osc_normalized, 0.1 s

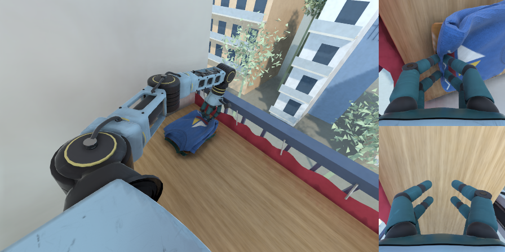R 355 -258 147, 0 0 -100, -100 -9 0, 35, tips 18 -26 131, 19 26 131, -19 26 131, -19 -26 131. L 531 427 69, -28 4 -96, -95 13 28, 0, tips 18 6 131, 19 -10 131, -19 -7 130, -19 9 132. Base. Head 50 46. Camera 105 62 580, 44 53 -72, 77 -64 0

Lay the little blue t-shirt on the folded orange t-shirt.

[0.000, 0.000, 0.000, 0.000, 0.000, 0.000, 0.36, 0.000, 0.000, 0.000, 0.000, 0.000, 0.000, 0.000, 0.000, 0.000, 0.000, 0.000, 0.000, 0.004, 0.005, -0.012, 0.000, 0.001, 0.014, 1.00, 0.000, 0.000, 0.000, 0.000, 0.000, 0.000, 0.000, 0.000, 0.000, 0.000, 0.000, 0.000, 0.000, 0.000, 0.000, 0.000, 0.000]
